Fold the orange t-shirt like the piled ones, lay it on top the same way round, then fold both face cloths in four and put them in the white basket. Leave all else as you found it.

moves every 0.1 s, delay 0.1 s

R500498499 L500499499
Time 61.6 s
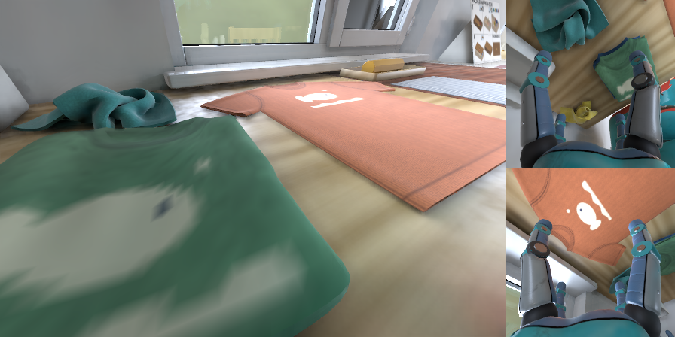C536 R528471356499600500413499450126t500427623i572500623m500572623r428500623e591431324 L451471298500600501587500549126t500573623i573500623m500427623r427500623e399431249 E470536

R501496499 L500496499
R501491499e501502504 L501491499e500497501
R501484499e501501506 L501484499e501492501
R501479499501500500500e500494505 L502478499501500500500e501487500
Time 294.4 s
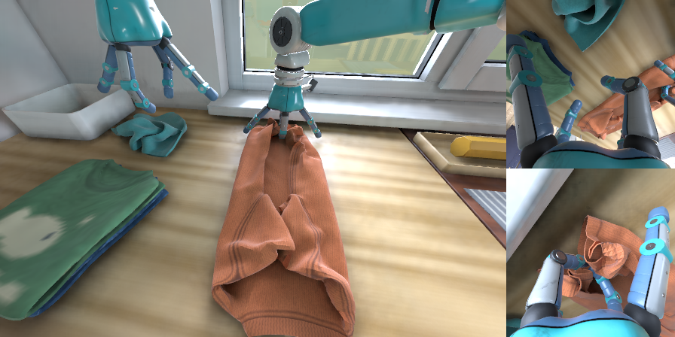C542 R519562352500600498488498401001t500491617i590500614m500505614r410500613e562492296 L462528326500600501516499599044t500529623i595500609m500472623r407500611e402449295 E500542

R500501498t500512494i494500504m500485492
R499501497t500511495i494500504m500488494r506500504
R499501497t500509497i494500503m500491497r506500503
R500502497t500508498m500494499r506500503
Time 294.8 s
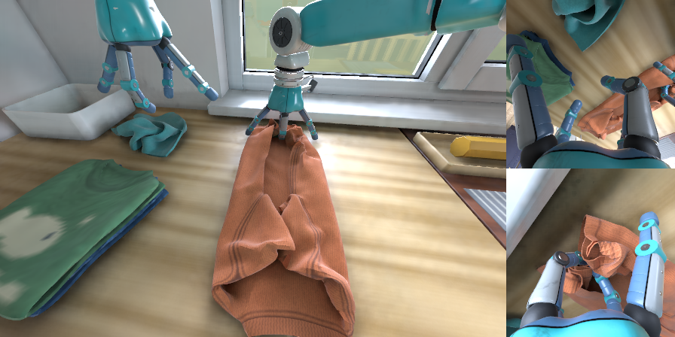C542 R519562352500600499488499401001t500490620i583500618m500505616r416500618e562492296 L462528326500600501516499599044t500529623i595500609m500472623r407500611e402449295 E500542

R500502496t500506498i497500502m500495499
R500502496t500506498i496500502m500496499r505500502
R500502496i497500501m500494498
R500502496t500512493i500500499m500486492r501500501
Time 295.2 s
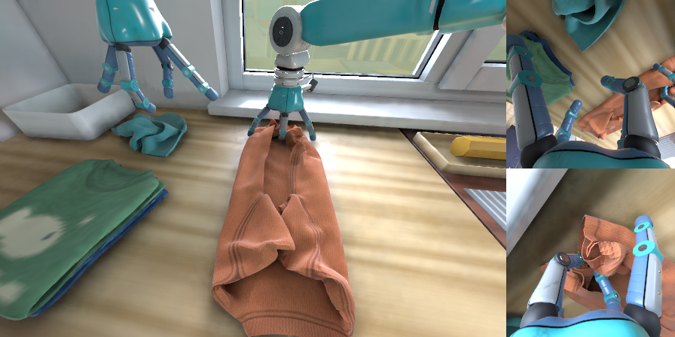C542 R519562351499600499488499401001t500491621i578500621m500506619r422500621e563492296 L462528327500600501516499599044t500529623i595500609m500472623r407500611e402449295 E500542

Rt500518487i500500499m500478483
R500502496t500525480m500471472
Rt500525479i499500501m500470471r501500501
R500501496i499500501
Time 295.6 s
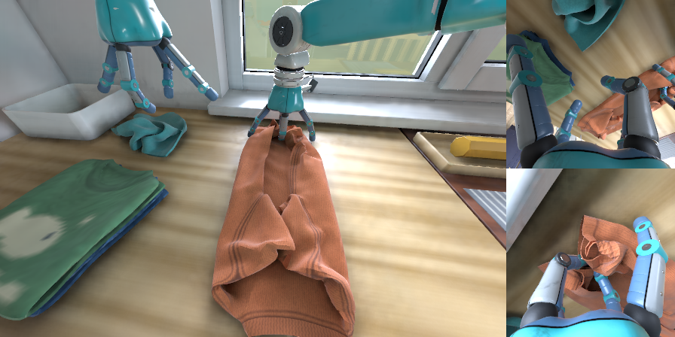C542 R519562351500600499488499401000t500492621i577500621m500505618r422500621e564492296 L462528326500600501516499599044t500529623i595500609m500472623r407500611e402449295 E500542

Rr501500500
Rr500500499
R500502498i499500501
Rr501500500
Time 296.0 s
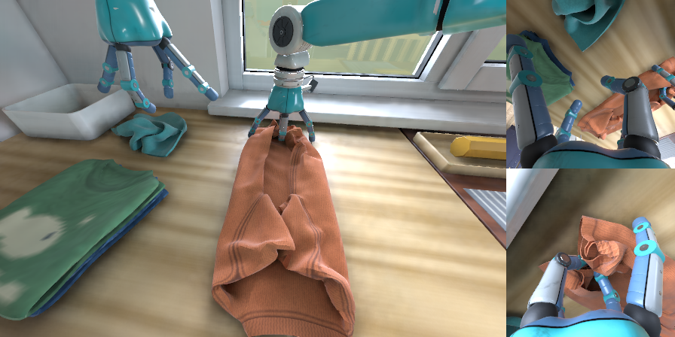C542 R519562350500600499488499401000t500492621i576500621m500505618r423500621e564492296 L462528326500600501516499599044t500529623i595500609m500472623r407500611e402449295 E500542

hold
hold
Rr501500501
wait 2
R500496498
R500493496
R500489495
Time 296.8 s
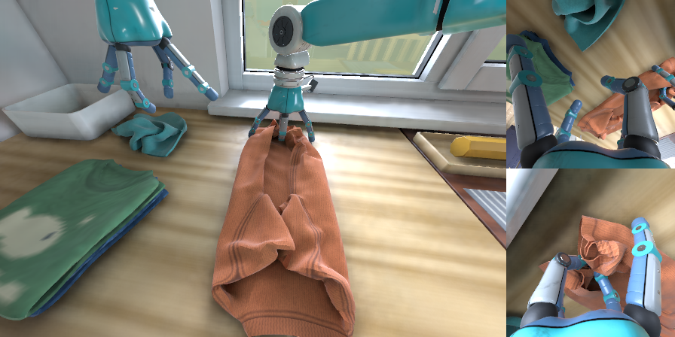C542 R519562350500600499488499401000t500492621i576500622m500505618r424500622e564492296 L462528326500600501516499599044t500529623i595500609m500472623r407500611e402449295 E500542

R500484494
R500480492501501500500
R499478489
R499478487
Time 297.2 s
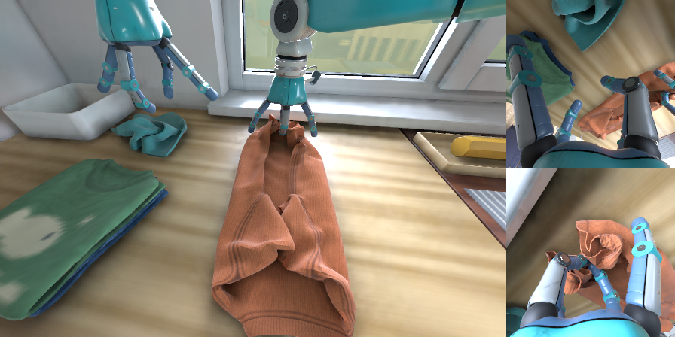C542 R519556347500600499488499401000t500492621i576500622m500505618r425500622e569490297 L462528326500600501516499599044t500529623i595500609m500472623r407500611e402449295 E500542

R498479485500501500500
R498481483
R498482482
R498484482499501500500
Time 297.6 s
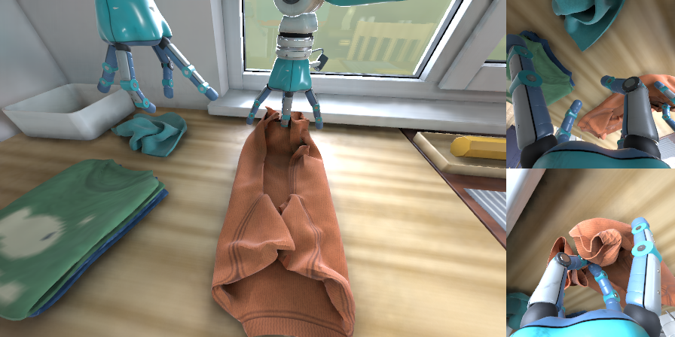C542 R518547342500600500486500401000t500492621i576500622m500505618r425500622e575486298 L462528326500600501516499599044t500529623i595500609m500472623r407500611e402449295 E500542

R498485481
R498486480
R498487479500501500500
R498489480
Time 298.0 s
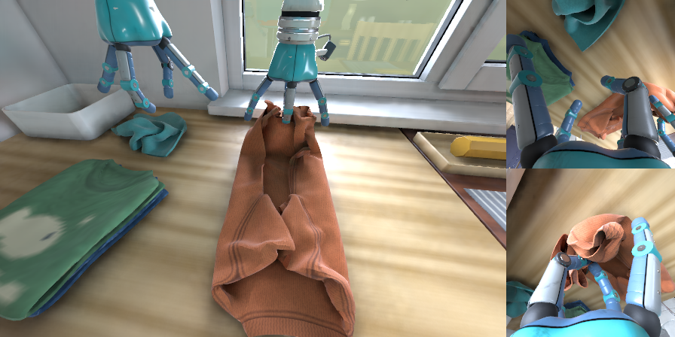C542 R517541334500600499485499401000t500492621i576500622m500505618r425500622e580484298 L462528326500600500516499599044t500529623i595500609m500472623r407500611e402449295 E500542

R498491482
R498494486
R499496490
R499497494
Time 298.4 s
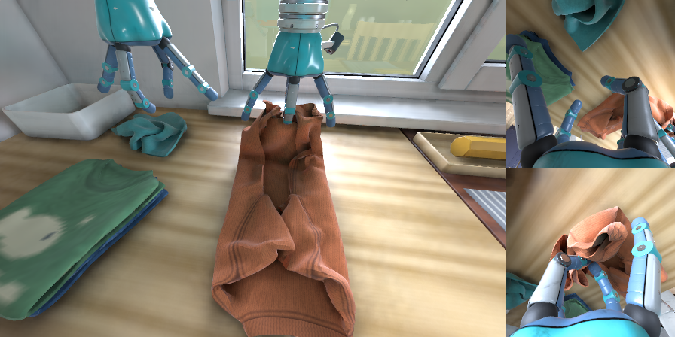C542 R516538326500600500484500401000t500492621i576500622m500505618r425500622e582484297 L462528326500600501516499599044t500529623i595500609m500472623r407500611e402449295 E500542

Re500496501
hold
hold
hold
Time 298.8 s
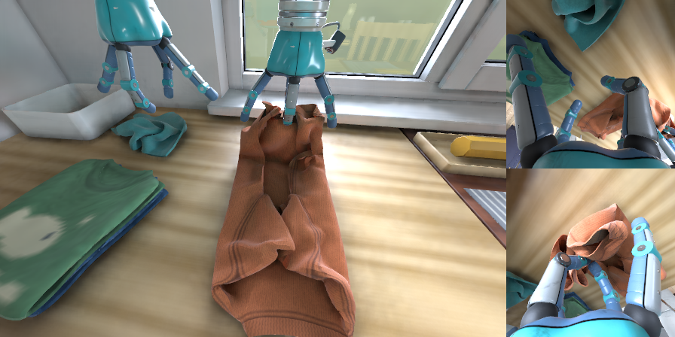C542 R516538325500600499484499401000t500492621i576500622m500505618r425500622e583483297 L462528326500600500516499599044t500529623i595500609m500472623r407500611e402449295 E500542

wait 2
B499500500
B490500500
B475500500
B463500500
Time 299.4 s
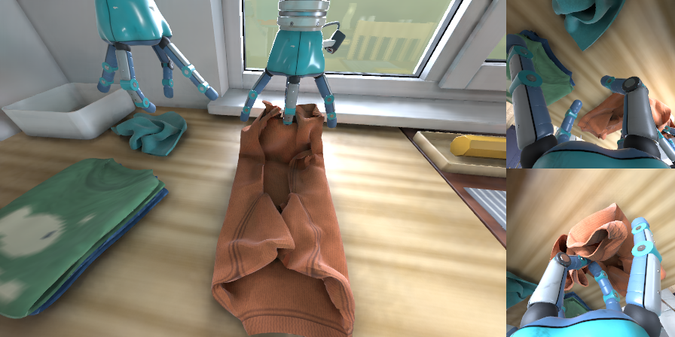C542 R516538325500600499485499401000t500492621i576500622m500505618r425500622e583482296 L462528326500600500516500599044t500529623i595500609m500472623r407500611e402449294 E500542

B458500500
B461500500
B473500500
hold
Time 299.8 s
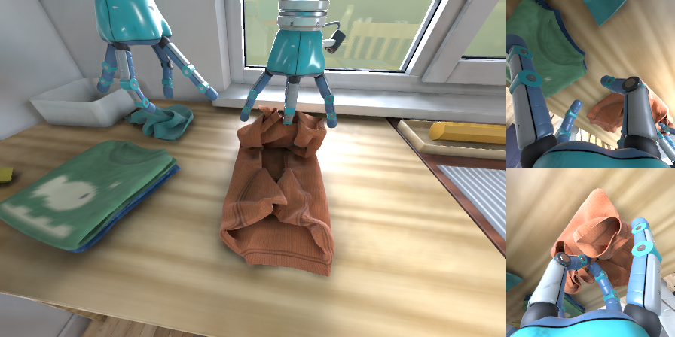C542 R516537325500600500485500401000t500492621i576500622m500505618r425500622e583483298 L462528327500600501516499599044t500529623i595500609m500472623r407500611e402449295 E500542

hold
hold
hold
hold
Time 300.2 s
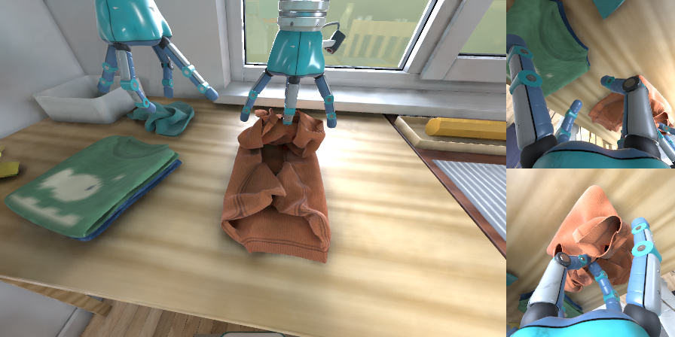C542 R516538325500600499485499401000t500492621i576500622m500505618r425500622e583483297 L462528326500600500516500599044t500529623i595500609m500472623r407500611e402449294 E500542

hold
hold
hold
R499498495501500500500
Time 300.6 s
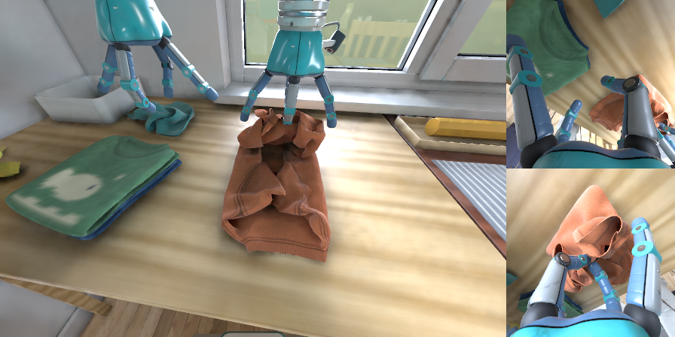C542 R516538325500600499485499401000t500492621i576500622m500505618r425500622e583483297 L462528326500600500516500599044t500529623i595500609m500472623r407500611e402449295 E500542

R498499491502500500500
R497499486503500499500
R497499483504500499500
R496500480505500499500
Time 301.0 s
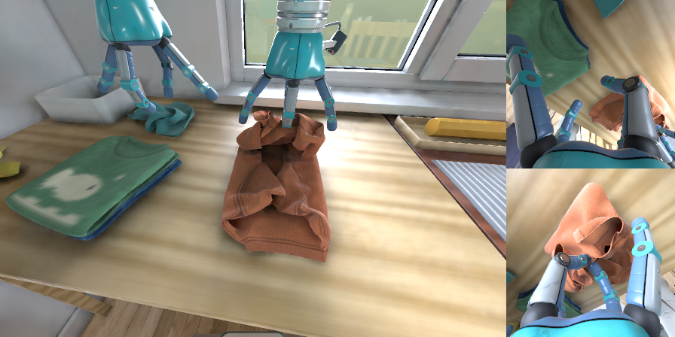C542 R515538322500600502485502401000t500492621i576500622m500505618r425500622e583483297 L462528326500600500516499599044t500529623i595500609m500472623r407500611e402449295 E500542

R495502478506500499500
R494502477506500499500t500525479
R494502476505500500500
R495504476505500500500
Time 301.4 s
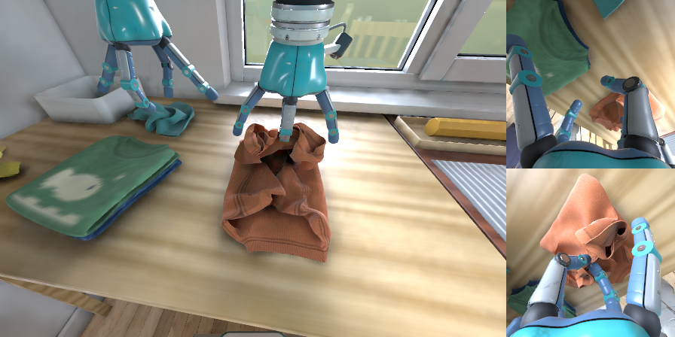C542 R513539314502599511485511402000t500492621i576500622m500504618r425500622e583484297 L462528326500600500516499599044t500529623i595500609m500472623r407500611e402449295 E500542

R495506477506500499500
R495507478507500499500
R495509478507500499500
R496511479507500499500
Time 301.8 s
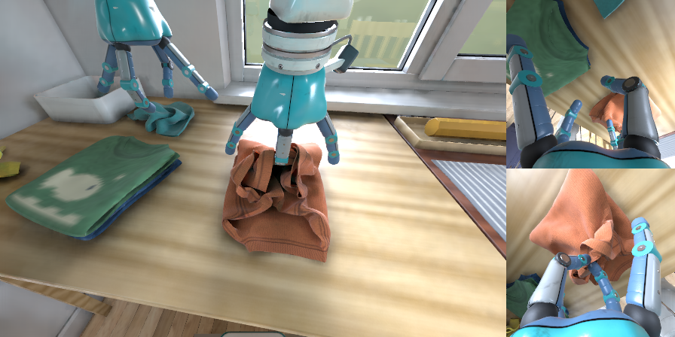C542 R510541304503598520485520403000t500492621i576500622m500504618r425500622e581486297 L462528326500600500516499599044t500529623i595500609m500472623r407500611e402449295 E500542

R496512481507500499500
R496511484506500499500
R498511487505500499500
R499510491504500499500
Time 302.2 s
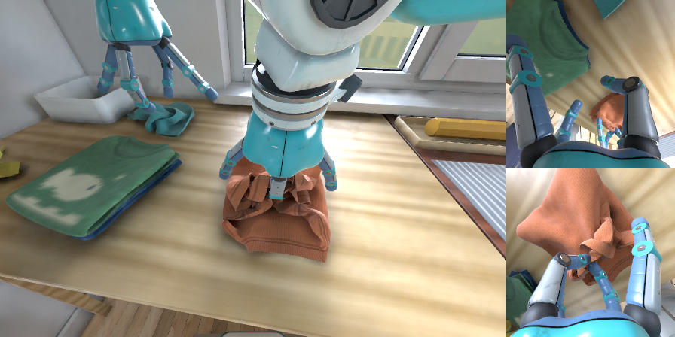C542 R508547297504595529485530406000t500491621i576500622m500504618r425500622e576490296 L462528326500600501516499599044t500529623i595500609m500472623r407500611e402449295 E500542

R499507494503500500500
R499503496
hold
hold
